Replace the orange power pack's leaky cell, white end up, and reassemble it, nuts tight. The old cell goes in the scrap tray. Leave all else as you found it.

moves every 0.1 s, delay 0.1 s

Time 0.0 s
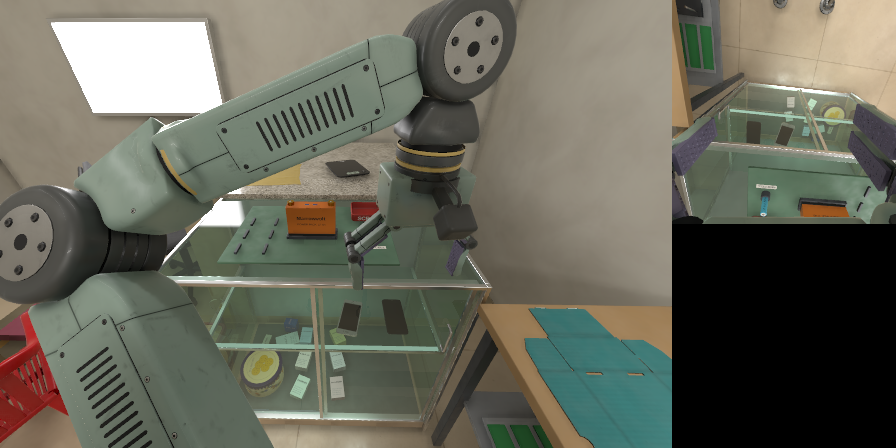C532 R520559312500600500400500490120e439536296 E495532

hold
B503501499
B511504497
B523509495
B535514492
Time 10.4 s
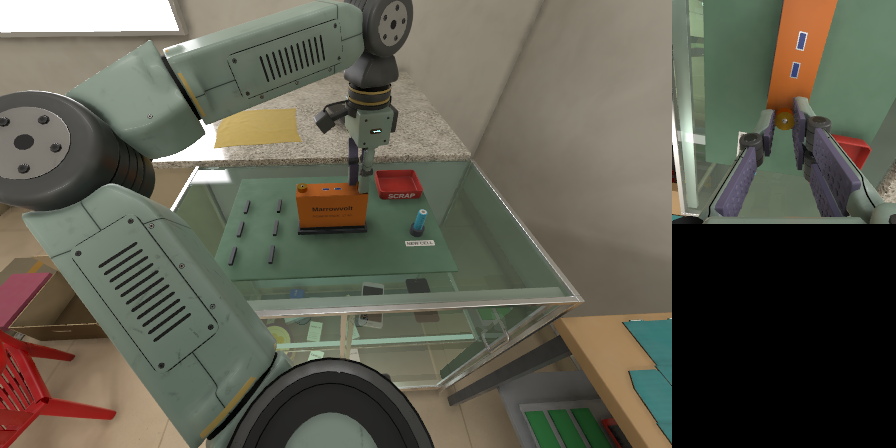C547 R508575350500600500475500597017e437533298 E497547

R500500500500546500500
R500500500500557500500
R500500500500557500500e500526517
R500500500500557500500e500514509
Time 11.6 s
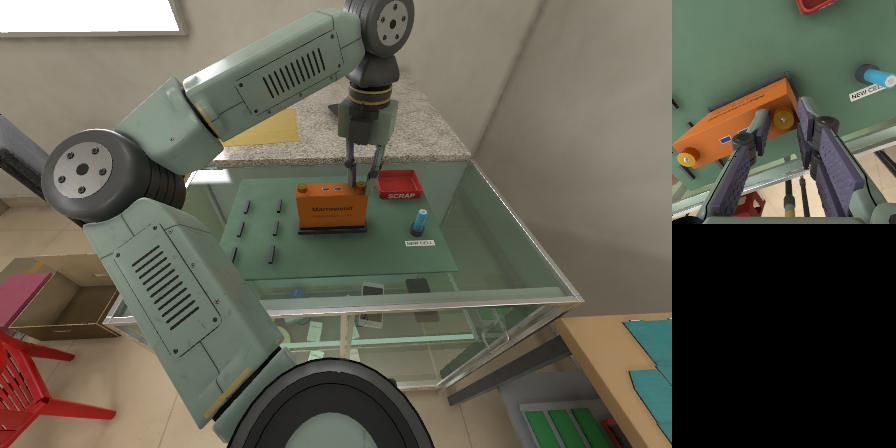C547 R508574350500600500589500454028e436544306 E497547

R500500500500556500500e500501501
R500500500500557500500e500500500
R500500500500557500500e500501501
R500500500500557500500e500500500
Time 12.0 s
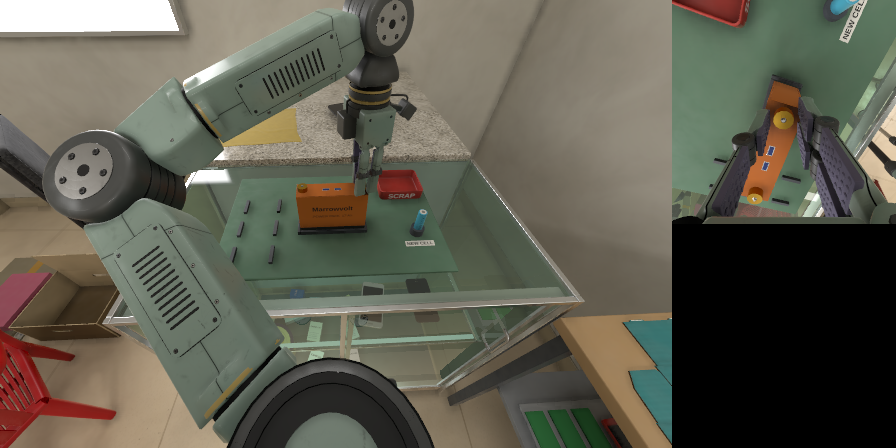C547 R508575350500600500527500404028e436545306 E497547

R500500500500557500500e500500500
R500501500500557500500e500502501
R500500500500557500500e500500500
R500500500500557500500e500495497
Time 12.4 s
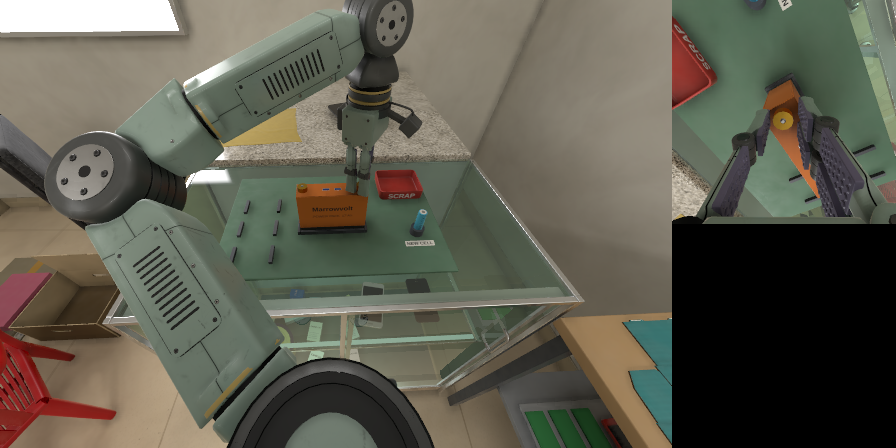C547 R508575350500600500447500415028e436545306 E497547

R500500500500557500500e500498499
R500500500500557500500e500498499
R500500500500557500500e501501501
R500500500500557500500e500500500
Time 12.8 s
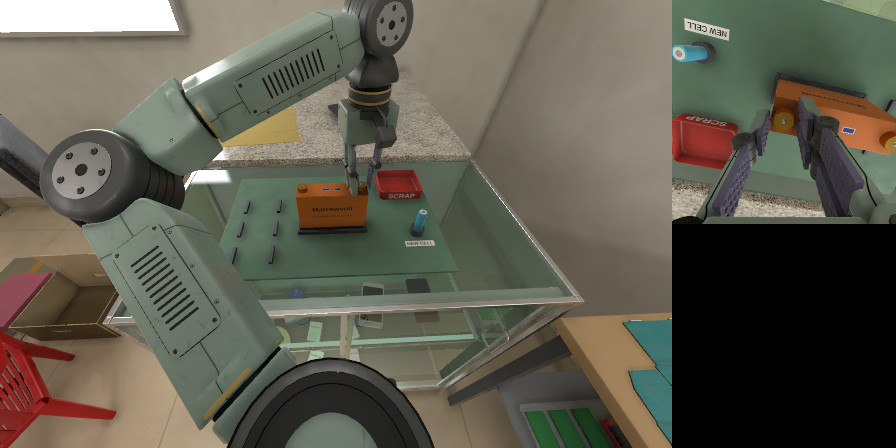C547 R508575350500600500400500492028e436544305 E497547

R500500500500558500488
R500500500500557500500e500505503
R500501500500550500500e501503502
R500499500500511500500
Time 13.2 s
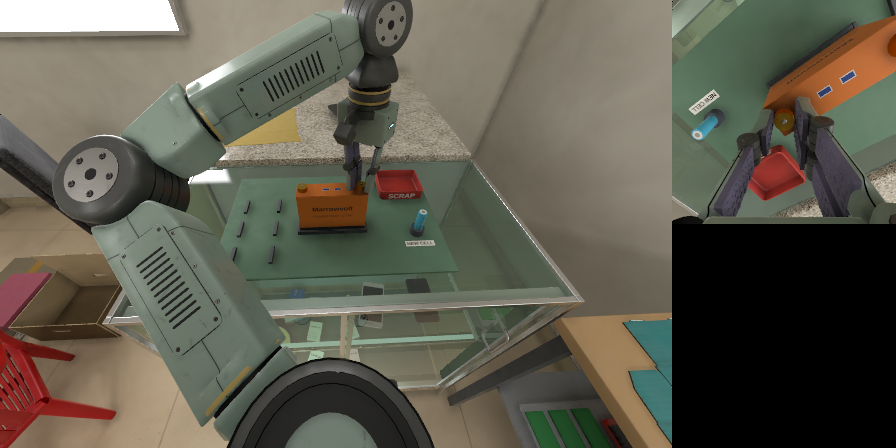C547 R508575350500600500420500560019e436547307 E497547

R500499500500469500500
R500499500500447500500
R500499500500442501496e500479487
R499499500500442501500
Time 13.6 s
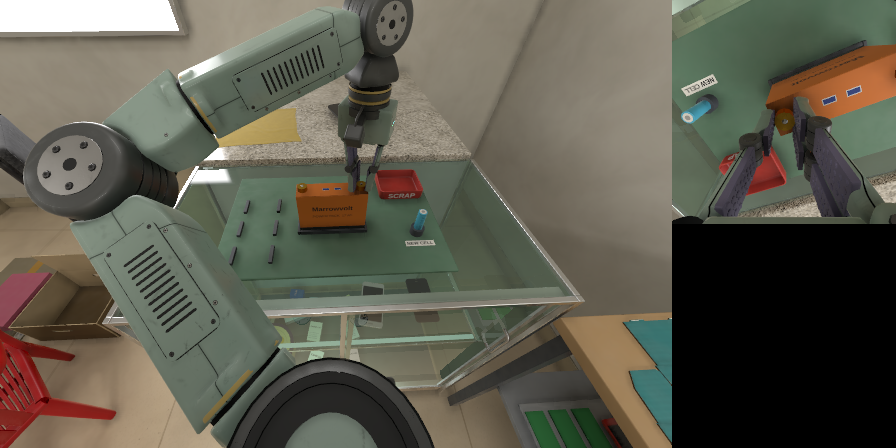C547 R508575350500600500403500522018e436542304 E497547

R499499500500442500500e501483489
R499499500500443500500e500495496
R500500500500444500500e500503502
R500500500500444501500e500499499
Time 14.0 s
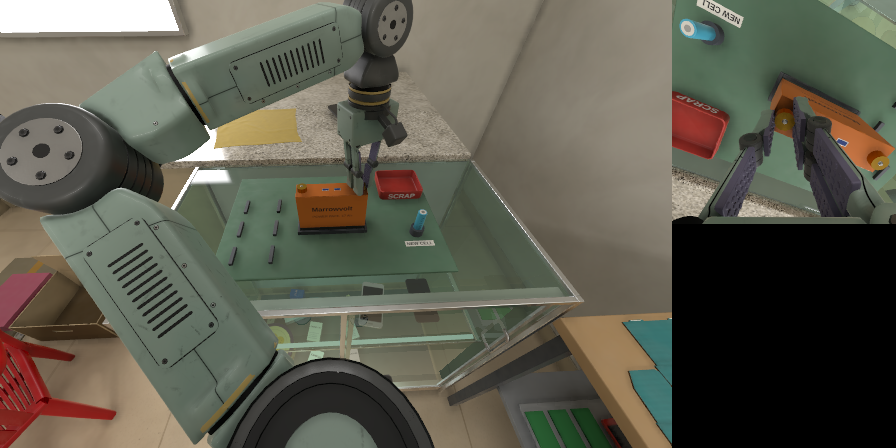C547 R508575350500600500418500442018e436536300 E497547

R499499500500443500500e500499499
R499499500500443500500e499502501
R500500500500442500500e500499500
R500500500500442500500e501499500
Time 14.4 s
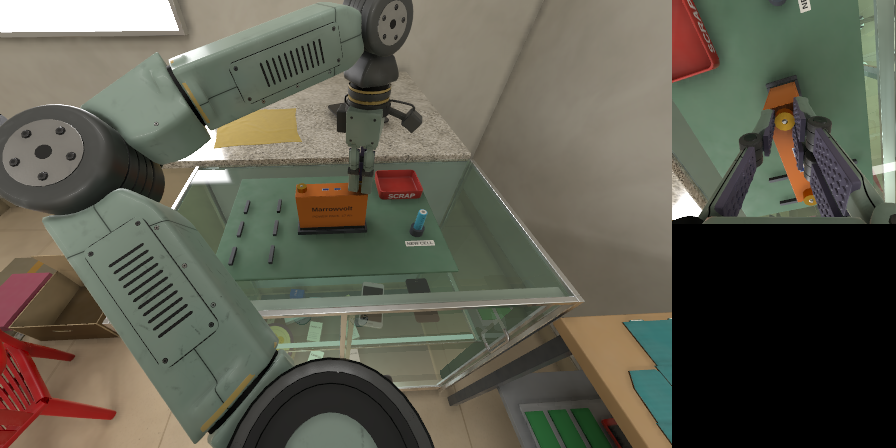C547 R508575350500600500487500401018e436537300 E497547

R500499499500442500500e500502501
R500499499500444500500e500499499
R500499500500443500500e500499500
R500499500500443500500e500502502
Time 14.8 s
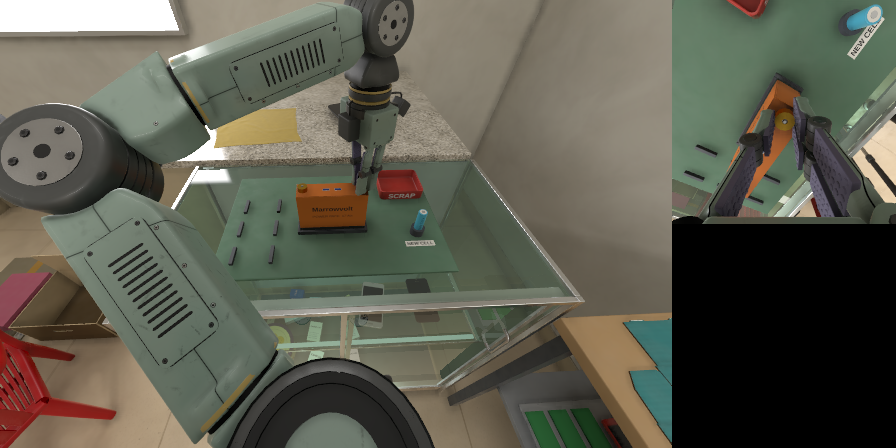C547 R508575350500600500565500424018e436536300 E497547

R500499500500443500500e501498499
R500499500500442500500e501499499
R500499500500444500500e500503502
R501499500500443500500e500499500
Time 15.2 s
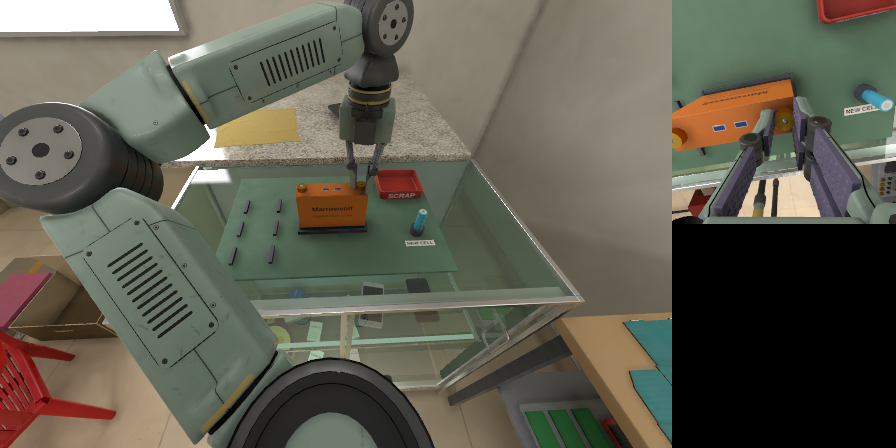C547 R508574350500600500600500507018e436536300 E497547

R501499500500443500500e500499500
R501499499500443500500e500497498
R500499500500443500500e500498498
R500499500500443500500e500501500
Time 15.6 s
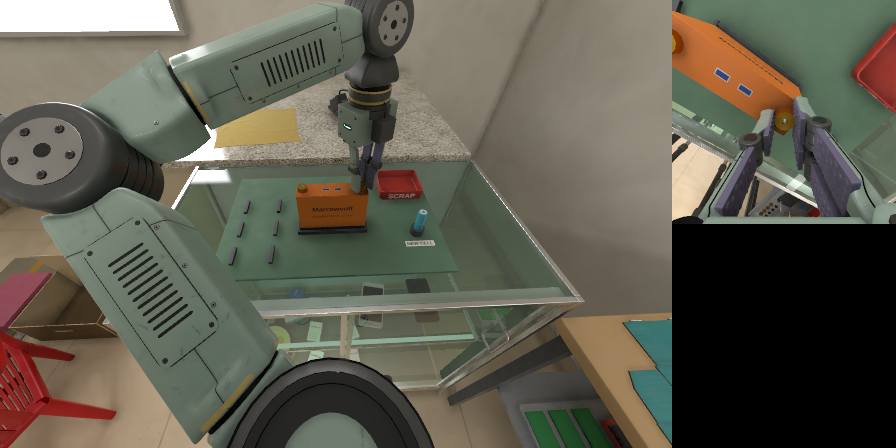C547 R508575350500600500570500572018e437536300 E497547

R500499500500443500500e501495497
R500499500500443500500e501492495
R500499500500447500500e501492495
R500499500500466500500
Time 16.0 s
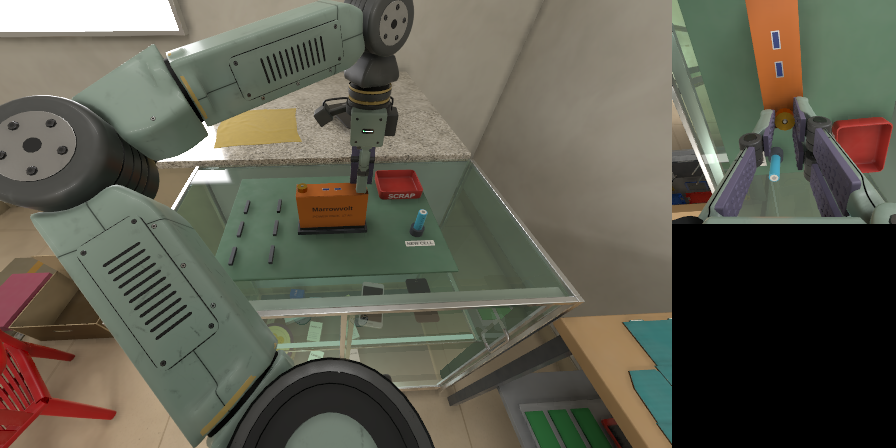C547 R508575350500600500495500600018e437534299 E497547

hold
hold
R500499500500500500500
R500499500500504500510
R500499500500523500509
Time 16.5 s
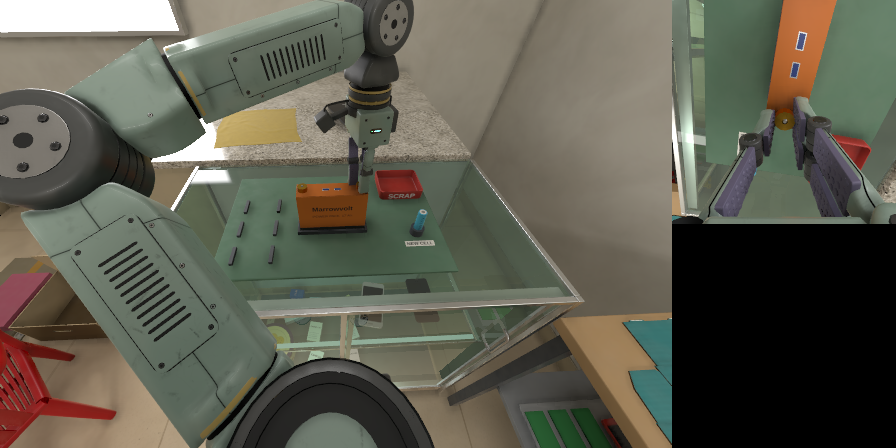C547 R508575350500600500475500597018e437533298 E497547

R500500500500544500500e496523514
R500501500500555500500
R500501500500556500500
R500500500500557500500e500517511
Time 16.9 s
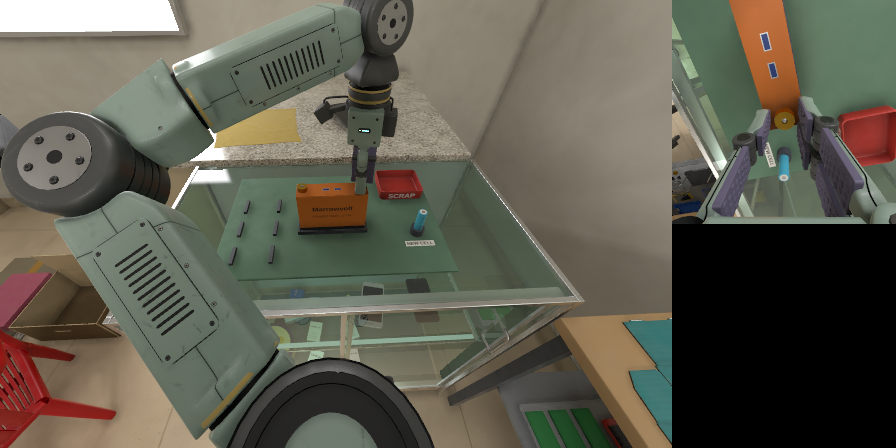C547 R508574350500600500536500593027e436542304 E497547

R500500500500557500500e501510507
R500500500500556500500e500501501
R500500500500558500500e500500500
R500500500500558500500e500500500
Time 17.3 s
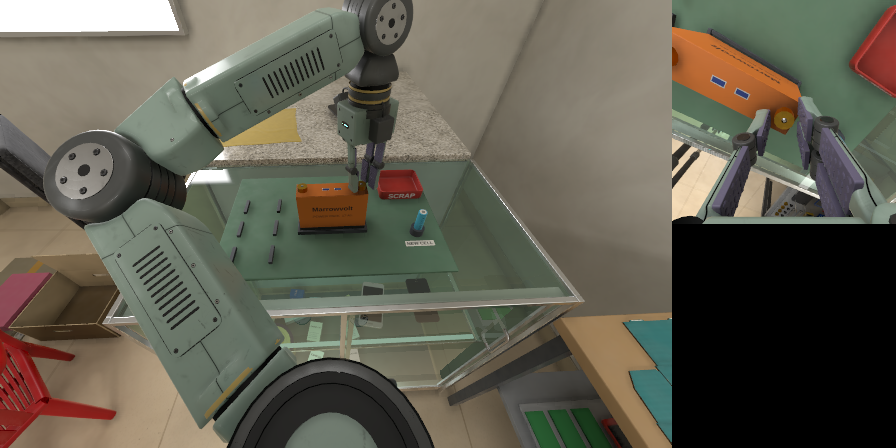C547 R508575350500600500593500536027e436545306 E497547

R500500500500557500500e499500499
R500500500500557500500e500502501
R500500500500558500500e500499499
R500500500500556500500e500500500
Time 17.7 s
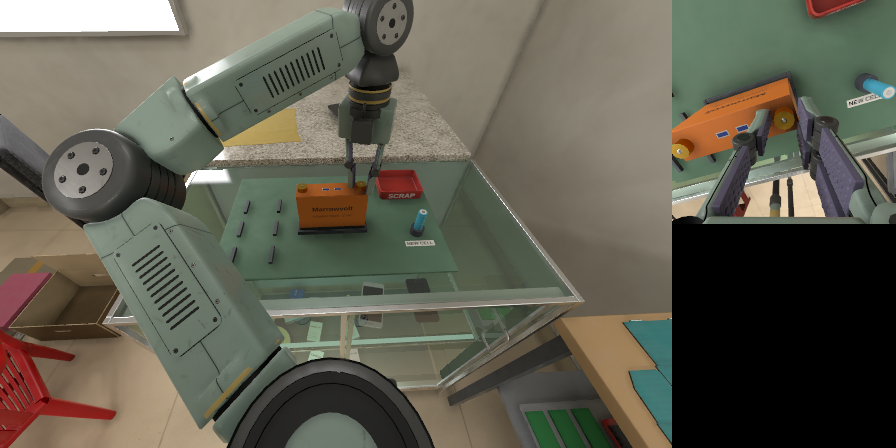C547 R508574350500600500593500464027e436545306 E497547

R500500500500557500500e499500500
R500500500500557500500e499496497
R500500500500557500500e499499498
R500500500500558500500e500501500
